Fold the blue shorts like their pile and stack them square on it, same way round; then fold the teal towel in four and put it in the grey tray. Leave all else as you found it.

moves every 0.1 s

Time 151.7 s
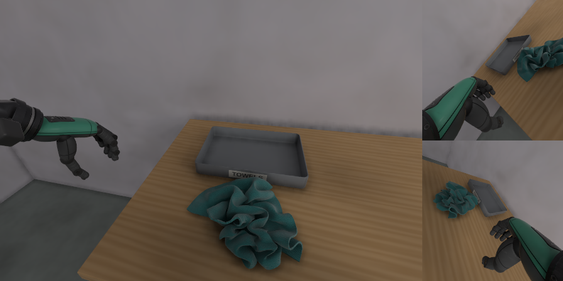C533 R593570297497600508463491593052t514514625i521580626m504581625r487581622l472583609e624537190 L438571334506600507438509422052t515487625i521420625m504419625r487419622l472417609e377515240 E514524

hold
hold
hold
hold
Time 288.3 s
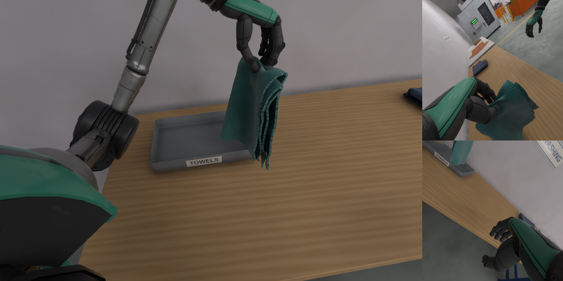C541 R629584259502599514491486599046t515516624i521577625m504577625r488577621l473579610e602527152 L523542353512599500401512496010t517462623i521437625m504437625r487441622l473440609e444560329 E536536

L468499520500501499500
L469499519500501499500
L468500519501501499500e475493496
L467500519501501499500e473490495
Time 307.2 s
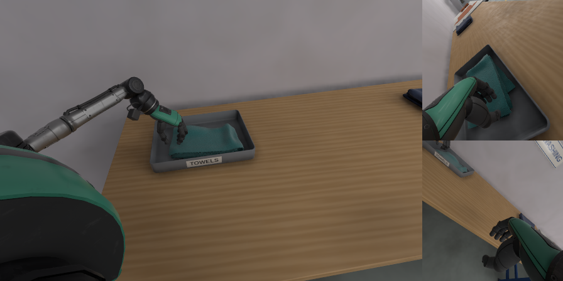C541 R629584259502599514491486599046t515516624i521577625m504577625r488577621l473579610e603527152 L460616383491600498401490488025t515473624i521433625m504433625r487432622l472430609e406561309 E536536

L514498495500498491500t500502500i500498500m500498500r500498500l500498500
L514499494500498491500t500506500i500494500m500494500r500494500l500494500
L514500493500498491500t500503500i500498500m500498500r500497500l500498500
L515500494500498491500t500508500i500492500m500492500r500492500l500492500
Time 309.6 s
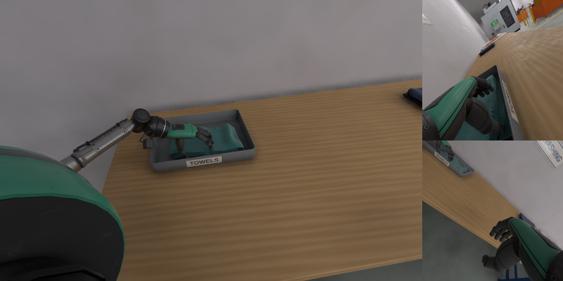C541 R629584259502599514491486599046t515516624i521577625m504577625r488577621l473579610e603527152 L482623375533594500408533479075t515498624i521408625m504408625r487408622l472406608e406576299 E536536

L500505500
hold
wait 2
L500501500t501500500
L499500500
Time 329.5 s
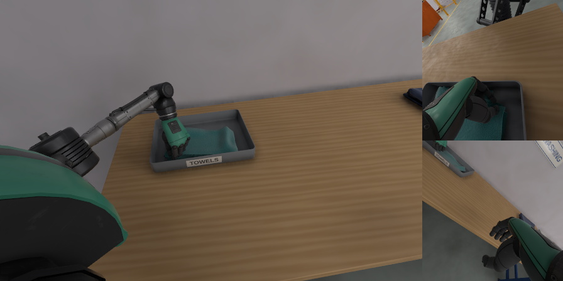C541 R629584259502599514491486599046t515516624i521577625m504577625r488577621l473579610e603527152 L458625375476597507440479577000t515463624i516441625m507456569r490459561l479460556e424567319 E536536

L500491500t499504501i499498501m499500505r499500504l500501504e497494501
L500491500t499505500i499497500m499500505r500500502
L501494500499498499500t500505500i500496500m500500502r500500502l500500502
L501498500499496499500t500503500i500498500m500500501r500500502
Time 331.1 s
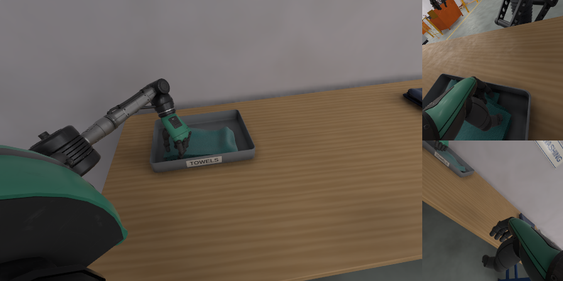C541 R629584259502599514491486599046t515516624i521577625m504577625r488577621l473579610e603527152 L461623375479598496424486564028t515483624i515424625m506456574r490459566l479461560e424567320 E536536

L501499500499497500500i500496500
L500500500
L500501500
L500503500
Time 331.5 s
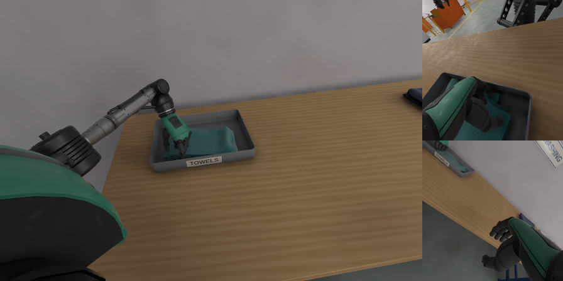C541 R629584259502599514491486599046t515516624i521577625m504577625r488577621l473579610e603527152 L461623375478598495423486562032t515486624i515421625m506456574r490459566l479461560e425567320 E536536

L500504500
L500505500
L500505499
L500505499
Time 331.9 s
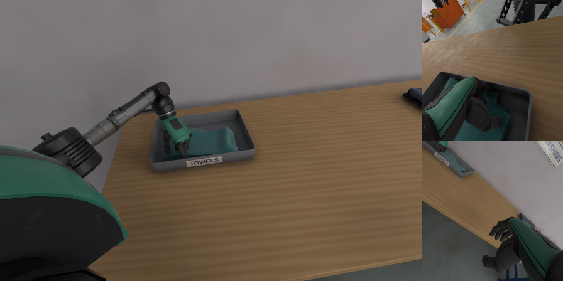C541 R629584259502599514491486599046t515516624i521577625m504577625r488577621l473579610e603527152 L461625374478597495423486563032t515486624i515421625m506456574r490459566l479461560e425568319 E536536

L500504500
L500504500
hold
hold
hold
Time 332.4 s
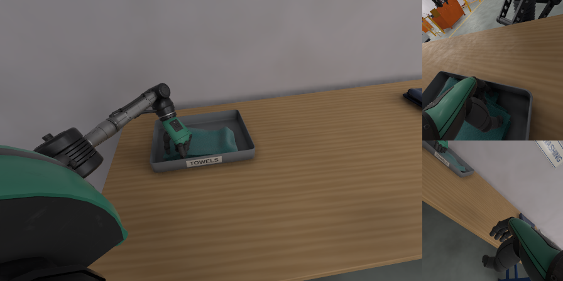C541 R629584259502599514491486599046t515516624i521577625m504577625r488577621l473579610e603527152 L461626375479598495423487563032t515486624i515421625m506456574r490459566l479461560e425568320 E536536

L499502501500501500500t500498500i499501500
L498502500500503501500t500497500i499502500
L498502500501503501500t500491499i500508499m500500499r500500499l500500499
L498502500501503501500t501481497i502517498m500500497r500500497l501500497
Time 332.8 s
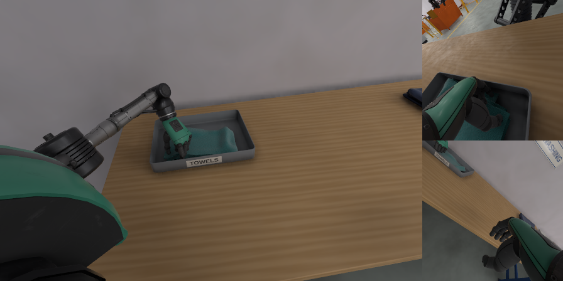C541 R629584259502599514491486599046t515516624i521577625m504577625r488577621l473579610e603527152 L461626375478598496425486565028t515483624i515424625m506457574r490459566l478461560e426568320 E536536

L497502500501503501500t503471492i504527493
L497501500501504501500t503472492i504526493m500500497r500500497
L498500500500504501500t501485496i501514496m500500497r500500497l501499497
L498500500500504501500t500493499i500506499r500500498l500500498
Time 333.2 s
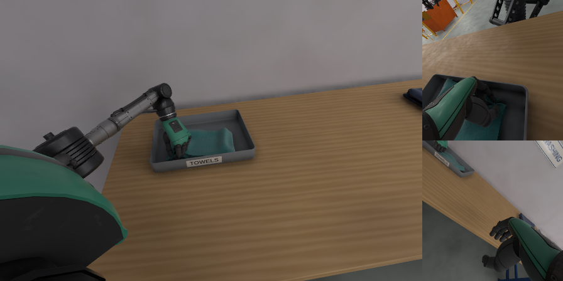C541 R629584259502599514491486599046t515516624i521577625m504577625r488577621l473579610e603527152 L460627375477597498429484568000t517464621i518442622m506456570r490459562l479461556e426568320 E536536

L498500500501504501500t499498500i499501500m500500499l500500499
L498500500501504501500t499507502i499493502m500500502r500500502l500500502
Lt499513503i498488503r500499504l500500504
Lt499514502i498488502m500500502
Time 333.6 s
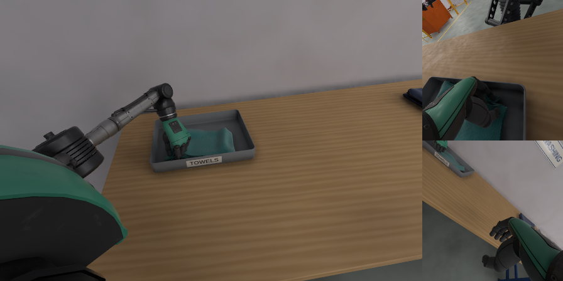C541 R629584259502599514491486599046t515516624i521577625m504577625r488577621l473579610e603527152 L459627375476597500432483572011t516471624i516434625m506456571r490459564l479461558e426568320 E536536

Lt499513502i499491501m500500502r500500502
Lt499509501i499492501m500500502r500501501
Lt499506501m500500502r500501501
Li499494501m500500502
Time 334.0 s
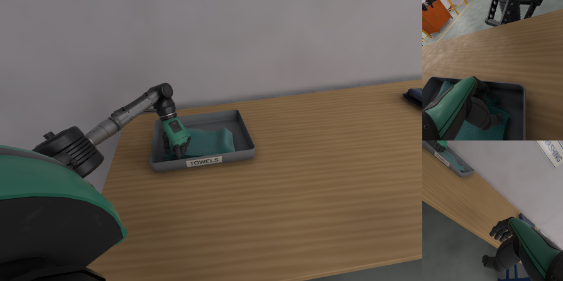C541 R629584259502599514491486599046t515516624i521577625m504577625r488577621l473579610e603527152 L459626375476597500432483572025t515482625i515429625m506457573r490460566l479461559e426568320 E536536

hold
Lt500500499
L500502500500501500500t501497499i500499500
L499502500501504501500t501489499i501507499m500500499r500500499
L498502500501506501500t501480496i502517496m500500497r500500497l500500498
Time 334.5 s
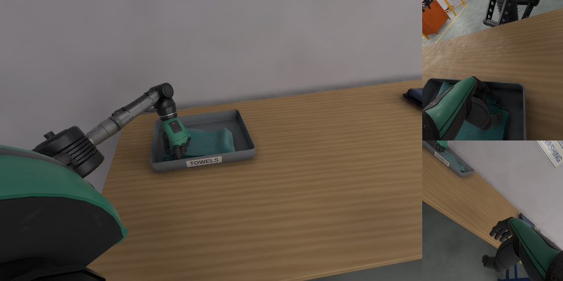C541 R629584259502599514491486599046t515516624i521577625m504577625r488577621l473579610e603527152 L459626375475597501434483573022t515480624i515429625m506457574r490460566l479461559e426568320 E536536

L497502499501507501500t503469491i504528490
L498501499501508501500t503467487i505530487m500500497r500500497l501500497
L498500499501509501500t502479492i503518492m500500497r500500497
L497500500501509501500t501486495i502512496m500500497l501499498
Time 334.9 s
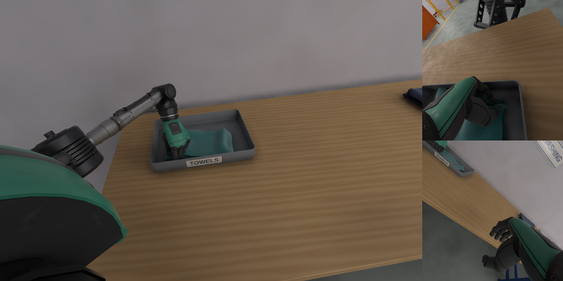C541 R629584259502599514491486599046t515516624i521577625m504577625r488577621l473579610e603527152 L458627375475597506445480581000t517464622i518444622m506457569r490460562l479461556e426567320 E536536

L497500500502509501500t500489497i501510498m500500497r500500497l501499498
L497501499502510501500t499493499i499507499m500500497l500499498
L497501499501511501500t499495499i500504499m500500497r500499497l500500498
L497500500501510501500t499496500i500503500m500500497l500500498
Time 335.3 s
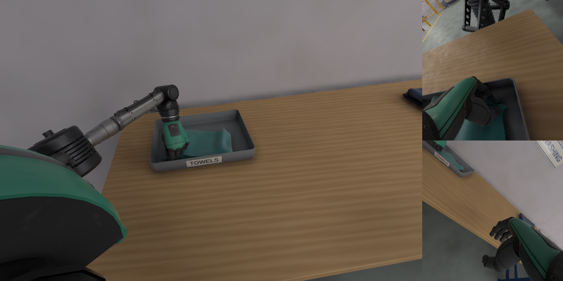C541 R629584259502599514491486599046t515516624i521577625m504577625r488577621l473579610e603527152 L457627375475596512458478588001t517465623i516443624m507457566r490459559l479460553e425567320 E536536

Lt499498500i500501500m500499498r500499498l500499498
Lt499499500i500500501r499499499l500499499
Lt499500500m500499501r499499501l500500501
Lm500500503r500500502l500501502
Lt499501500m500501504r500500503l501501503
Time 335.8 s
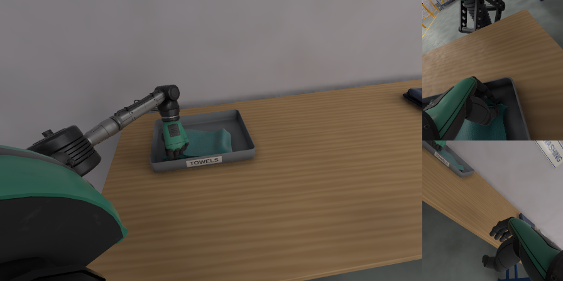C541 R629584259502599514491486599046t515516624i521577625m504577625r488577621l473579610e603527152 L456627375475596513461477589002t516466624i516441625m507456566r490459559l478460554e425567320 E536536

Li500501500m500501504r500501503l501501503
L500500500i499500500m500500502
L500496500t499502500i500497500m500500502r500500502l500500502
L500491500t499504501i500495500m500501503r500501503l500500502
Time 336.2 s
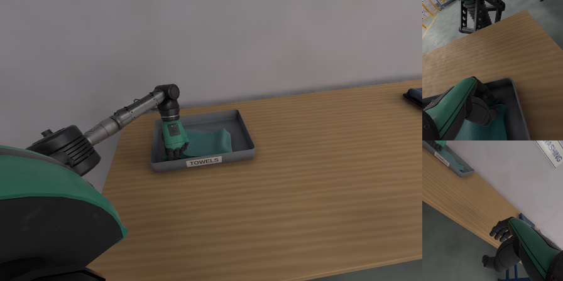C541 R629584259502599514491486599046t515516624i521577625m504577625r488577621l473579610e603527152 L456626375475596513460477589005t516468624i516440625m507456569r490459562l479460556e425567320 E536536

L500488500t499508501i499491500m500501504r500500504
L500487500t499504500i499495500r500501503l500500502
L500487500t499506500i499494500m500500502r500500502
L500489500500499500500t500503500m499499502
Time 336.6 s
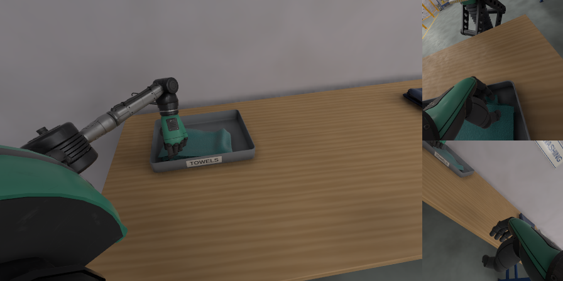C541 R629584259502599514491486599046t515516624i521577625m504577625r488577621l473579610e603527152 L456620375475596513460477589014t515474624i515432625m507457573r490460566l478460559e424565320 E536536

L503492502500495499500t500503500i500496500l500500501
L506494504500490498500t500502500
L508494505500487497500l501501501
L508493505500485496500t500502500i500498500
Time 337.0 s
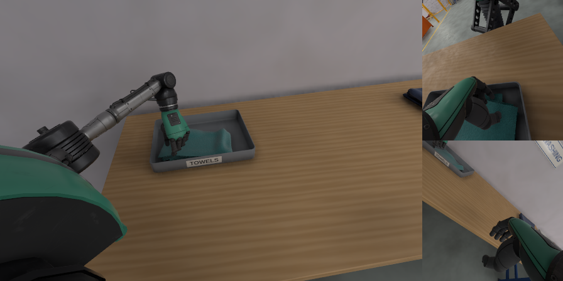C541 R629584259502599514491486599046t515516624i521577625m504577625r488577621l473579610e603527152 L459618376475596510449478583019t515477624i515429625m506456574r490460566l478461560e424565321 E536536

L509492505500484496500
L510492505500482496500t501502500i500498500
L511491506501481495500
L510491506501481495500t500502500i499498500
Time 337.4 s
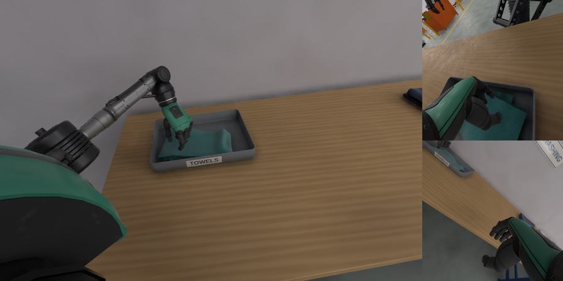C541 R629584259502599514491486599046t515516624i521577625m504577625r488577621l473579610e603527152 L464614379480598504425482564022t515479624i515427625m506456574r490460566l479461560e424565320 E536536

L510491506500482495500i500499500
L510492506500483496500t500502500i500498500e495497499
L509492506500483496500i500499500
L508493505501485496500t500502500i500499500
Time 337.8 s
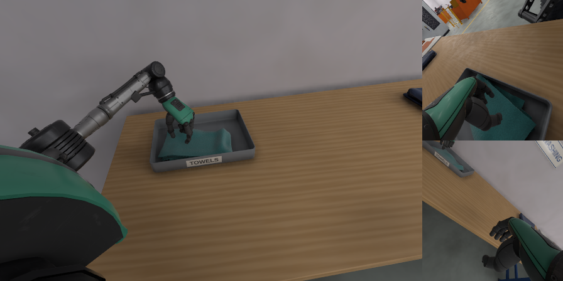C541 R629584259502599514491486599046t515516624i521577625m504577625r488577621l473579610e602527152 L468610381486599499410487543024t515480624i515425625m506456574r490460566l479461560e422564320 E536536

L507494504501487496500
L505495503500490497500
L503497502500495499500
hold
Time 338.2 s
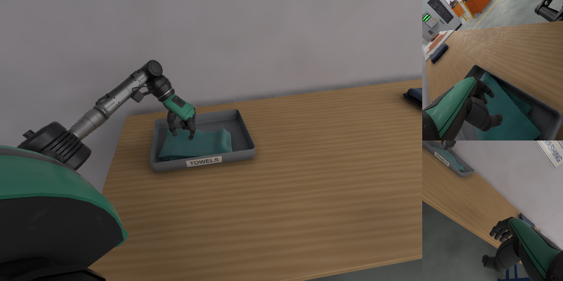C541 R629584259502599514491486599046t515516624i521577625m504577625r488577621l473579610e603527152 L470609382489599498406490532026t515482624i515425625m506456574r490460566l479461560e421564319 E536536

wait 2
Li500499500
Lt500505501i500493501m500500506r500500502
Lt500515502i501483502m499495524r500500518l501502508
Lt500524500i502476500m498471544r498486543l500496531
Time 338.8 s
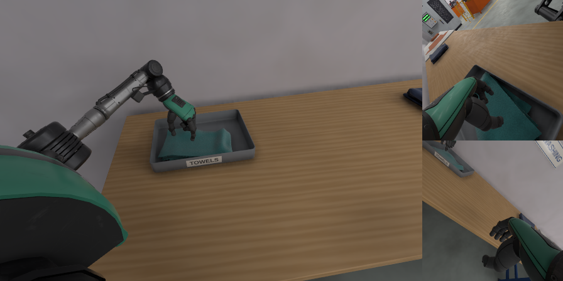C541 R629584259502599514491486599046t515516624i521577625m504577625r488577621l473579610e603527152 L470609382489599498406490532042t515491626i516412627m504456590r490462577l480463564e421564319 E536536

Lt500525498i504480499m499448543r497450553l496469547
Li502487497m501448527r496440537l493438535
Li503493498m499466507r500452513l493439512
Lm499482500r501475499l495463495
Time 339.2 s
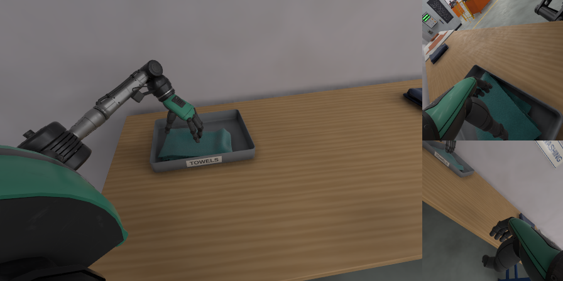C541 R629584259502599514491486599046t515516624i521577625m504577625r488577621l473579610e603527152 L470609382488599498406490532096t515511623i520397625m505403626r487405623l473409608e421564319 E536536

Lr501488498
Ll500496498
Lm500498500
Lt502500500
Lt523489502i501494498m500495499r500498500
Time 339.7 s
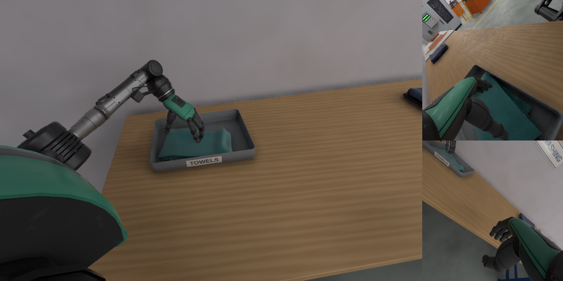C541 R629584259502599514491486599046t515516624i521577625m504577625r488577621l473579610e603527152 L470609382489599498406490532096t515512623i521395625m504394625r488393621l472396602e421564319 E536536

Lt551457495i503477488m500482496r499490497l498497498
Lt558427476i504470481m500468488r497478490l495494496
Lt532409457i504471479m501466484r496472484l491487490
Lt495422456i503483485m501476486r496474481l490483484
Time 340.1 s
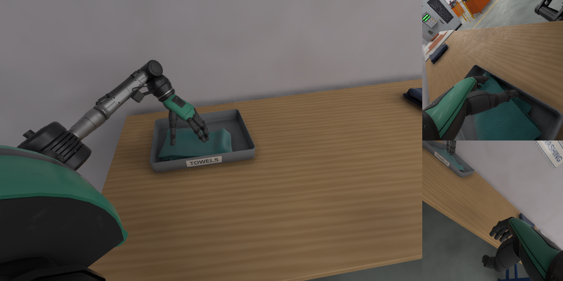C541 R629584259502599514491486599046t515516624i521577625m504577625r488577621l473579610e603527152 L470609382489599498406490532064t579445604i524368609m504363615r485372613l468391600e421564319 E536536

Lm501484488
Lt485481488m500494494r499495496l497496495
Lt492499501i496509508m499511508r500504504l499498498
Lt494515510i491541523m499559520r501536520l500512508
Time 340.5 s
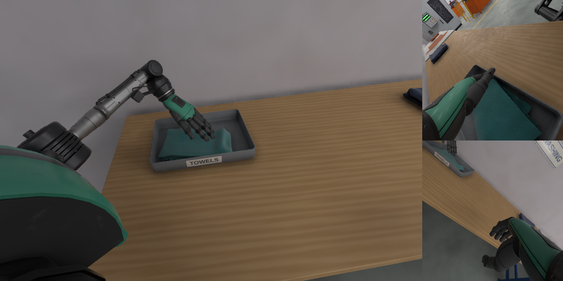C541 R629584259502599514491486599046t515516624i521577625m504577625r488577621l473579610e603527152 L470609382489599498406490532026t561399576i525364605m504352607r483359602l462382591e421564319 E536536

Lt486530513i492573523m500596495r505582509l506549513
Lt476541507i496574512m502589461r507593469l514576490
Lt470543497i499545500m504549454r506564449l515565463
Lt477530494l514531457
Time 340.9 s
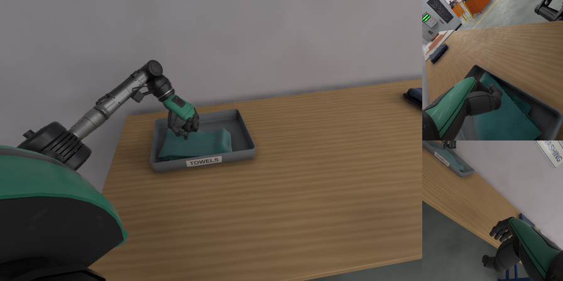C541 R629584259502599514491486599046t515516624i521577625m504577625r488577621l473579610e603527152 L470609382488599498406490532000t536439587i517445627m506455585r489458585l473456585e421564319 E536536

Lt486517494i500507498m500502492l506505476
Lt494503497i500503499m500501495r500500494l500500493
Lt499501500i500504499m500500496r500500496l500500498
Lt500499508i499491502
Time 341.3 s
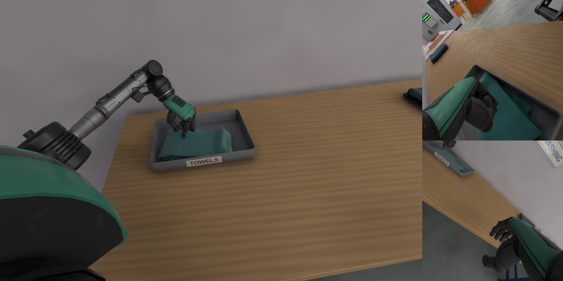C541 R629584259502599514491486599046t515516624i521577625m504577625r488577621l473579610e603527152 L470609382489599498406490532000t523454582i517451625m506457575r490460567l478461561e421564319 E536536

Lt497512532i498470504
Lt494539542i497455501
Lt493556531i499453496l501500500
Lt495543513
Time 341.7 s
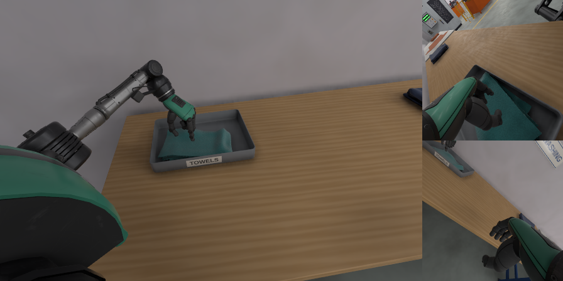C541 R629584259502599514491486599046t515516624i521577625m504577625r488577621l473579610e603527152 L470609382489599498406490532038t518486624i514410628m506456574r490460566l478462560e421564319 E536536

Lt498524500
Lt499509498
hold
hold
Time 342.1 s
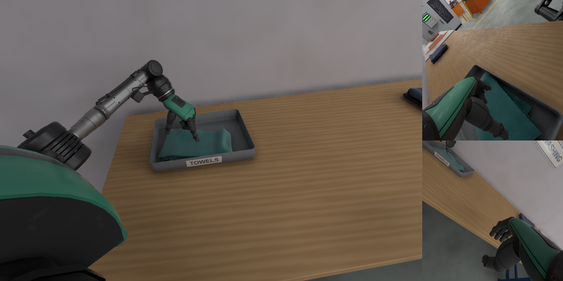C541 R629584259502599514491486599046t515516624i521577625m504577625r488577621l473579610e603527152 L470609382489599498406490532067t515510624i515399625m506456574r490460566l479462560e421564319 E536536

hold
hold
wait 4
L499499499
L494498497500498502500
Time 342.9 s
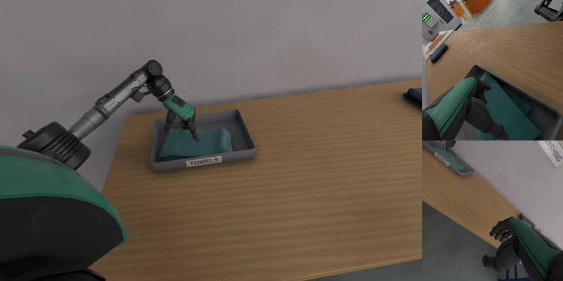C541 R629584259502599514491486599046t515516624i521577625m504577625r488577621l473579610e602527152 L470609382488599498406489532069t515512623i515399625m506456574r490460566l479462560e421564319 E536536

L489497494500496504500
L486496491500495505500
L484496490500494506500
L483498489500494507500
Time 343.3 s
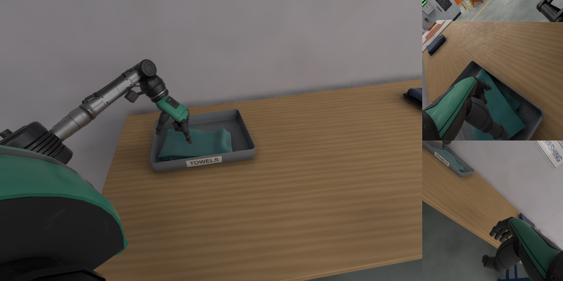C541 R629584259502599514491486599046t515516624i521577625m504577625r488577621l473579610e603527152 L463607378480598497405481524069t515512623i515399625m506456574r490460566l479462560e414561316 E536536

L483499490500493508500
L484501490500492508500
L485502491500492508500
L486504492500492508500
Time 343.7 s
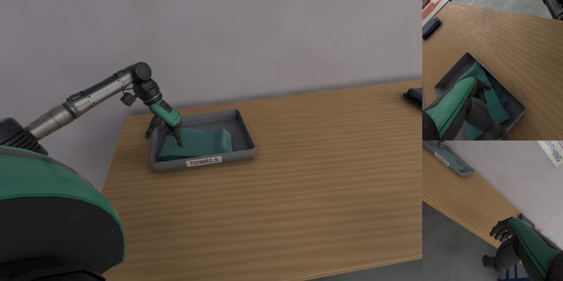C541 R629584259502599514491486599046t515516624i521577625m504577625r488577621l473579610e603527152 L456608374469595494406469513069t515512623i515399625m506456574r490460566l479462560e407556312 E536536

L487507493501492508500
L489509494500493508500
L492509495500493508500
L494510496500493508500
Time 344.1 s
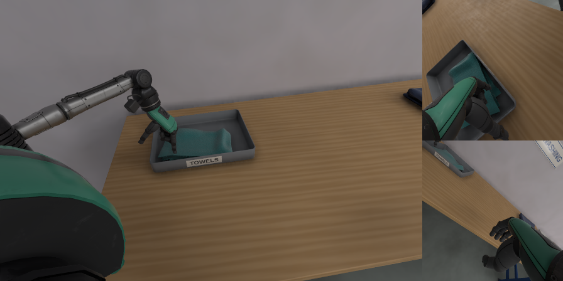C541 R629584259502599514491486599046t515516624i521577625m504577625r488577621l473579610e603527152 L451611371459591491409459504069t515512623i515399625m506456574r490460566l479462560e404552310 E536536

L495511497500494507500
L497510498500495506500
L498509499500496505500
L499505500
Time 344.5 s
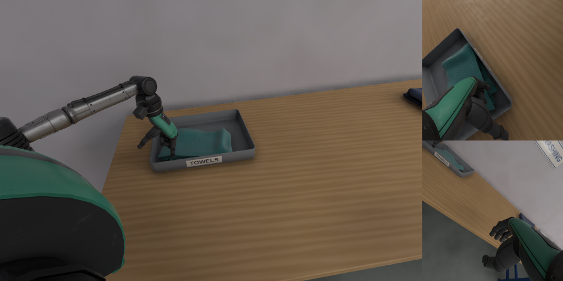C541 R629584259502599514491486599046t515516624i521577625m504577625r488577621l473579610e603527152 L449616370451586487413451496069t515512623i515399625m506456574r490460566l479462560e405554311 E536536

hold
L500500500501500500500
hold
hold
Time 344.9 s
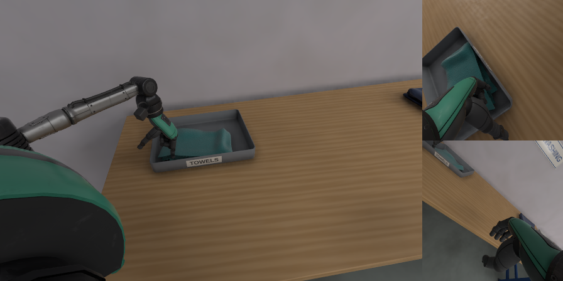C541 R629584259502599514491486599046t515516624i521577625m504577625r488577621l473579610e603527152 L449616370451586488413450496069t515512623i515399625m506456574r490460566l479462560e405554311 E536536

hold
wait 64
L501500499500500502500
L502502499500500503500
L502503500500500504500
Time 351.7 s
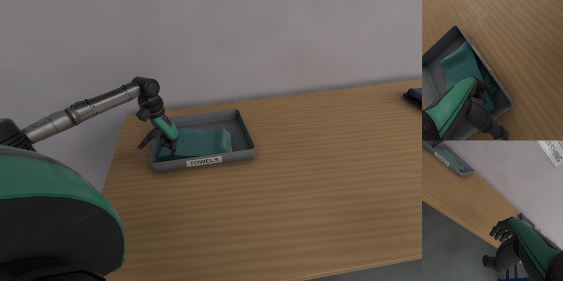C541 R629584259502599514491486599046t515516624i521577625m504577625r488577621l473579610e603527152 L450617370449585488415448496069t515512623i515399625m506456574r490460566l479462560e405555311 E536536

L502503500501500506500
L502504499501500507500
L503504499501500506500
L503503500501501506500
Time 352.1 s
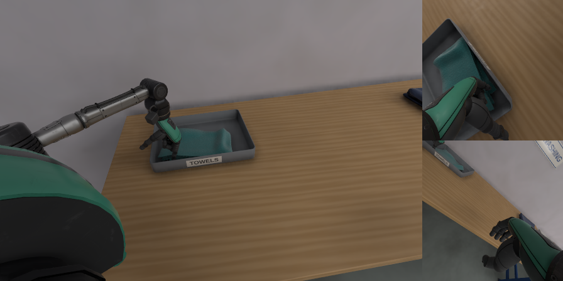C541 R629584259502599514491486599046t515516624i521577625m504577625r488577621l473579610e603527152 L450618370441580489420440495069t515512623i515399625m506456574r490460566l479462560e408558312 E536536

L503503499501501506500
L503503500501500505500
L501502500501500504500
L501501500
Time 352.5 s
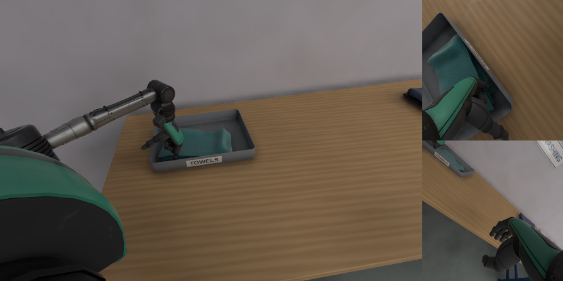C541 R629584259502599514491486599046t515516624i521577625m504577625r488577621l473579610e602527152 L451619370436576490424435495069t515512623i515399625m506456574r490460566l479462560e410560313 E536536

Li500494498
Li500493498
Li500493497
Li500494498
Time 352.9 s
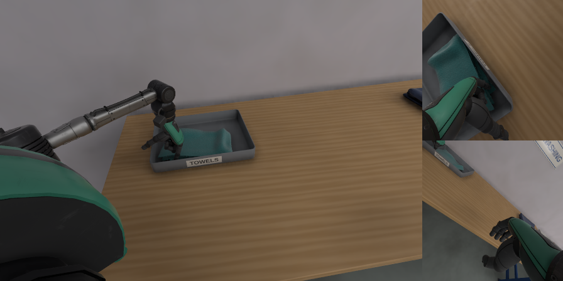C541 R629584259502599514491486599046t515516624i521577625m504577625r488577621l473579610e603527152 L451619370436576491424435495070t515512623i515396624m506456574r490460566l479462560e410560313 E536536

Li500494498
L500501500500500501500i501494498
hold
hold
